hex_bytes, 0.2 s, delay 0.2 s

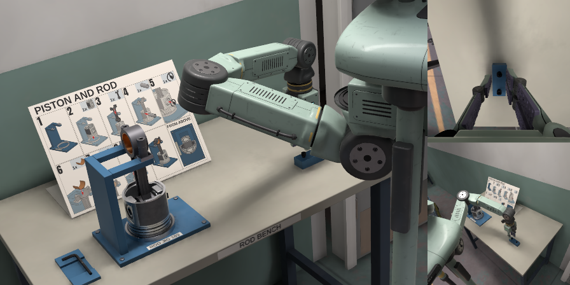R 138 876 1610, 0 100 0, -54 0 84, 28. Base. Camera 1711, -5 47 88, 99 11 0

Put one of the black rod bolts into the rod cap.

80A7F28CD7FC7E4800C38800800800
